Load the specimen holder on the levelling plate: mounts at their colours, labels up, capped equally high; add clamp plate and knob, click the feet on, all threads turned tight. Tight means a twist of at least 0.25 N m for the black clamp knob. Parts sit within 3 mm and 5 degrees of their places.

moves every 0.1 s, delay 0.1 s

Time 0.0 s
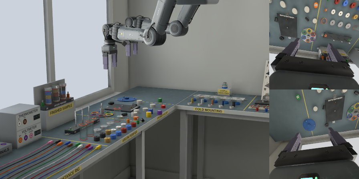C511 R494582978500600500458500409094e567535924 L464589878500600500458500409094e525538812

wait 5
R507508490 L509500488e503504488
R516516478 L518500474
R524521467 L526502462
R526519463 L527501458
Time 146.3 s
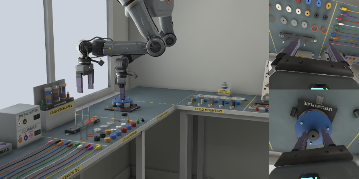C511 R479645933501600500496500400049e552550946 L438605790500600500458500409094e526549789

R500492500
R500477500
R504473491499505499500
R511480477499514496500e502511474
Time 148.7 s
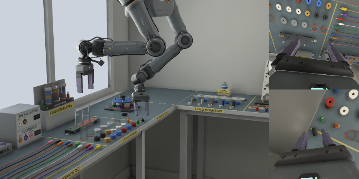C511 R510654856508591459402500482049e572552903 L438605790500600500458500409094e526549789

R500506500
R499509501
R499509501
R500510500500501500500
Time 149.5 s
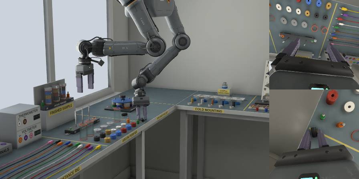C511 R510661856508591458402500482026e569554903 L438605790500600500458500409094e526549789

hold
R501500500500500500494
hold
hold
hold
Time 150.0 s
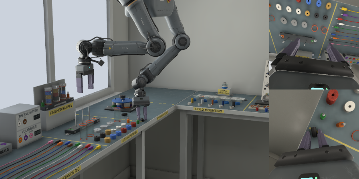C511 R510661856508591458402500482025e569554903 L438605790500600500458500409094e526549789

R500500500500500500494
hold
R500500500500500500494
hold
R500497500500499500494
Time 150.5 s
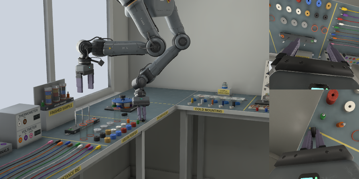C511 R510661856508591458402500482016e569554903 L438605790500600500458500409094e526549789

R499486502503496501500
R499475506506491502500
R495472516511483503500
R490475527515475505500
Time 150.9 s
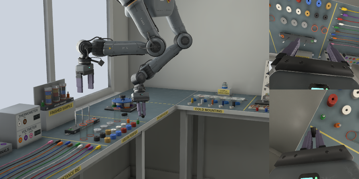C511 R509654858510593465404500472015e572553905 L438605790500600500458500409094e526549789

R485481534517472508500e481505553
R483487538516472510500e472503561
R481490542515472512500
R478491544513472513500
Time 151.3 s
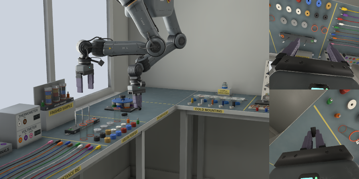C511 R502646874505600493424499435015e565554927 L438605790500600500458500409094e526550789

R477492545512472514500
R477492544510472515500
R477491543508472516500
R478491542506472517500
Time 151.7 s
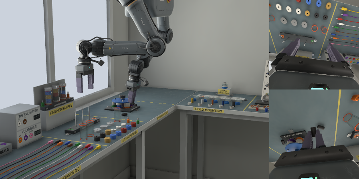C511 R491642896478597508463500407015e543544960 L438605790500600500458500409094e526549789

R478491541505472518500
R477490541503472519500
R477489539500471519500e499468529
R477489538499471519500e502468526
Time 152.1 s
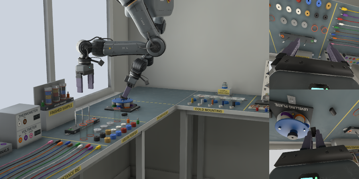C511 R482638912453588499501500400015e538533972 L438605790500600500458500409094e526550789

R477489538496472519500e504470521
R479489535494472518500e503474517
R482492532492472517500e497483511
R484495527490472517500e490494504
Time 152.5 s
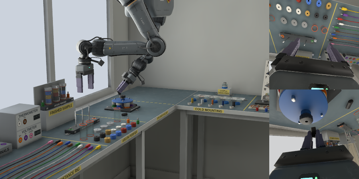C511 R472633929436571470543500410015e539520982 L438605790500600500458500409094e526549789

R487502522488472515500
R490509517487472513500
R495515510489477510500
R499517504492485507500
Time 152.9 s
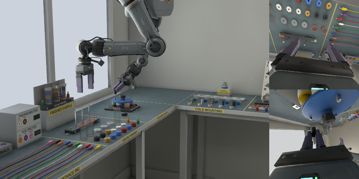C511 R467635938443548433576500435015e531523979 L438605790500600500458500409094e526549789

R502512500496492503500
hold
R500500502500500500500
hold
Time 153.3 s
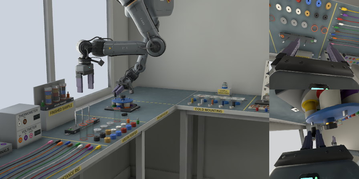C511 R467639939449542425582500443015e527533971 L438605790500600500458500409094e526549789

hold
hold
hold
R500501500
R500502500
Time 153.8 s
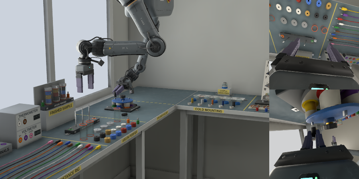C511 R467639939449542425582500443015e527533971 L438605790500600500458500409094e526549789

R500502499
R500501500
hold
hold
hold
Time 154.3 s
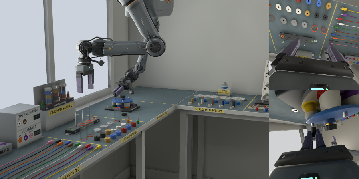C511 R467640939449542425582500443015e527534970 L438605790500600500458500409094e526549789

R500501501499500501500
R500504501
R500506499
R500507499
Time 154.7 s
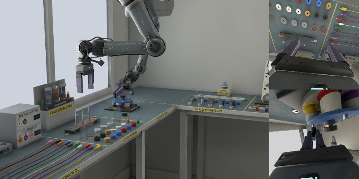C511 R467641939448541425583500444015e527536969 L438605790500600500458500409094e526549789

R500507500
hold
hold
hold
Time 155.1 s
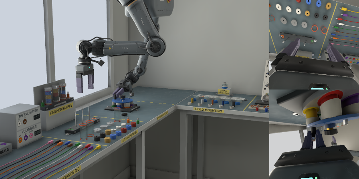C511 R467643939448541425582500443015e527539966 L438605790500600500458500409094e526549789

R500500500
R500500500500500500511
hold
hold
hold
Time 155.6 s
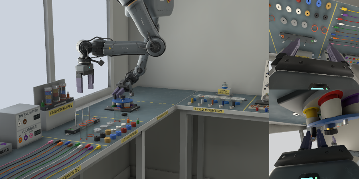C511 R467643939448541425582500443026e527538966 L438605790500600500458500409094e526549789

R500498500
R499486501501502500500
R499475502502505499500
R499475503505515495500
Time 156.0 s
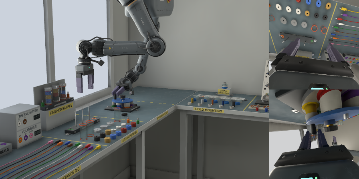C511 R467639939447542426581500441026e527535969 L438605790500600500458500409094e526549789

R498480502508525492500
R499484500509530490500
R499488500508531489500
R501491498506532488500
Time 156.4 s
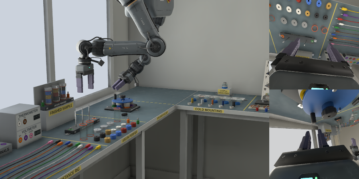C511 R466631940431557456553500415026e538520982 L438605790500600500458500409094e526549789

R503494496505532487500
R505498494503532486500
R505500493502532486500
R507503491500532485500
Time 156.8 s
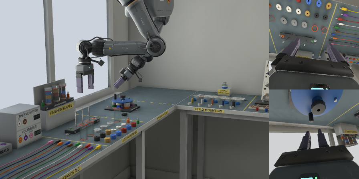C511 R468628938432573494507499400026e544519982 L438605790500600500458500409094e526549789

R508506489498532485500
R509509486497532486500
R510511483496532487500e491523483
R511512481494532487500
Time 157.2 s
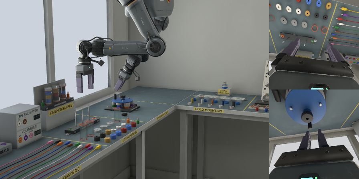C511 R471631932454587520459499409026e542527977 L438605790500600500458500409094e526549789

R510512480492531488500
R511512479490531489500
R511512478489532491500
R511512478488532492500
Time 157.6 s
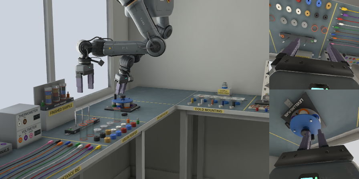C511 R477637921484596522418499443026e549544958 L438605790500600500458500409094e526549789

R509512477487532493500
R509512477487532495500
R508511477487532497500
R506511477486532499500e515509450
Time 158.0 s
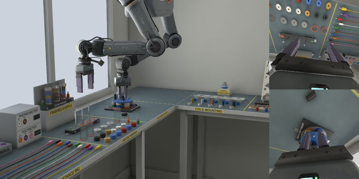C511 R480642912499600508401500483026e558553937 L438605790500600500458500409094e526549789

R505511476486531501500e513505454
R504510477487531503500e514501457
R504510477487531504500e515498459
R502509479487532506500e515495463
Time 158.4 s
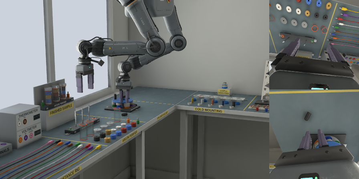C511 R483647901496599487405500531026e565555915 L438605790500600500458500409094e526549789

R501508482488532507500e515492465
R500507485489531509500e515490466
R499506486490530510500e514489468
R501509485493522508500
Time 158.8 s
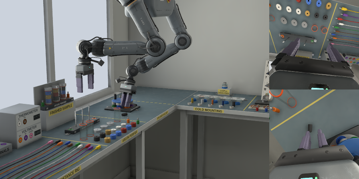C511 R483650893475594476431500572026e571552899 L438605790500600500458500409094e526549789

R503513485497513505500
R502509490499506502500
R501503496
hold
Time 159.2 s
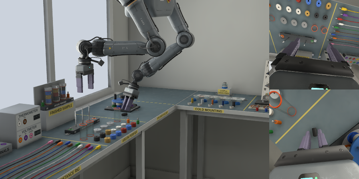C511 R484654888465591477445500584026e574550891 L438605790500600500458500409094e526549789

hold
R500509500500500500500
R500517501
R500516501
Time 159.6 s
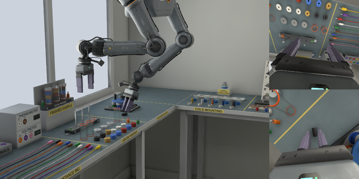C511 R484657888465591477445500584026e573550891 L438605790500600500458500409094e526549789

R500512501
R500506501
hold
hold
